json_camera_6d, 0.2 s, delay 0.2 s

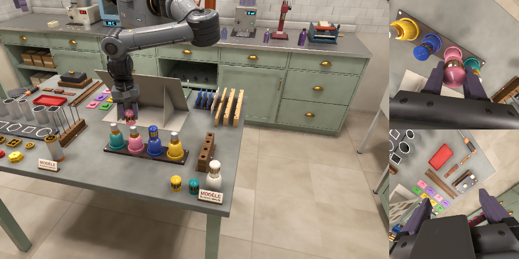R -856 -606 1269, 0 81 59, -69 -42 58, 94. L -252 -53 996, 0 81 59, -99 7 -10, 38. Base. Camera 751, 0 -81 -59
{"right": {"position": [-0.856, -0.606, 1.269], "rotation": [-0.720, 0.409, -0.561, -0.694, -0.424, 0.581], "gripper": 0.094}, "left": {"position": [-0.252, -0.053, 0.996], "rotation": [0.118, 0.583, -0.804, -0.993, 0.068, -0.096], "gripper": 0.038}, "base": [0.000, 0.000, 0.000]}

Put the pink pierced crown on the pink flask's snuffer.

{"right": {"position": [-0.856, -0.607, 1.269], "rotation": [-0.720, 0.409, -0.561, -0.694, -0.425, 0.581], "gripper": 0.094}, "left": {"position": [-0.256, -0.064, 1.029], "rotation": [0.025, 0.588, -0.809, -1.000, 0.015, -0.021], "gripper": 0.035}, "base": [0.000, 0.000, 0.000]}
